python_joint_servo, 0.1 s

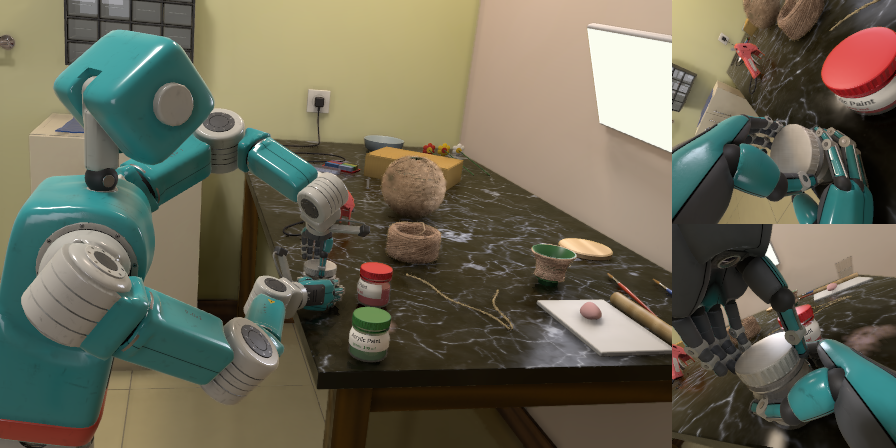R joints 65 -13 -80 69 -21 -37 156, 400 244 32, 17 96 -21, 99 -17 1, 48, tips 11 3 82, 14 59 83, 2 61 82, -8 63 80, -19 61 71. L joints 134 42 -129 99 83 -95 129, 400 237 62, 0 0 -100, -17 -98 0, 47, tips 11 -4 82, 15 -61 83, 3 -61 83, -9 -56 80, -18 -55 72. Torso joints 175. Camera 164 -834 476, 22 93 -29, 97 -20 9
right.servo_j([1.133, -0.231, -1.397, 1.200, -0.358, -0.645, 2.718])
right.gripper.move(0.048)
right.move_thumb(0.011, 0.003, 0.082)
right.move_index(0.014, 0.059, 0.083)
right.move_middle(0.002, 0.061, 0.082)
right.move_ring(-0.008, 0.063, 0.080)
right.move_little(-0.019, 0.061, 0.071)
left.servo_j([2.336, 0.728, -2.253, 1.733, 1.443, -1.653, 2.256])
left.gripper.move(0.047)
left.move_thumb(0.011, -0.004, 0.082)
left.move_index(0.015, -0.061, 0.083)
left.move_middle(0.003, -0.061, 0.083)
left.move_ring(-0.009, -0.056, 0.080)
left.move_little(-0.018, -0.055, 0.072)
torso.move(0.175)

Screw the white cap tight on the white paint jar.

right.servo_j([1.147, -0.222, -1.404, 1.187, -0.333, -0.596, 2.712])
right.gripper.move(0.032)
right.move_thumb(0.013, 0.049, 0.064)
right.move_index(0.013, 0.040, 0.083)
right.move_middle(0.002, 0.045, 0.080)
right.move_ring(-0.007, 0.055, 0.080)
right.move_little(-0.018, 0.057, 0.072)
left.servo_j([2.322, 0.917, -2.167, 1.933, 1.220, -1.547, 1.936])
left.gripper.move(0.032)
left.move_thumb(0.014, -0.051, 0.060)
left.move_index(0.013, -0.033, 0.078)
left.move_middle(0.004, -0.043, 0.080)
left.move_ring(-0.008, -0.049, 0.079)
